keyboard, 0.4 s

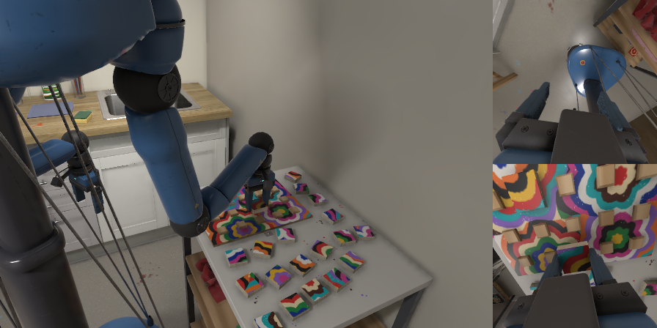R 65 651 877, 1 100 0, 90 0 44, 53. L -491 665 868, 0 100 0, 83 0 -56, 94. Base. Camera 1571, 2 49 87, 100 -5 0

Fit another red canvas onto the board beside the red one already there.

R> a87 f3 w25 q45 x10
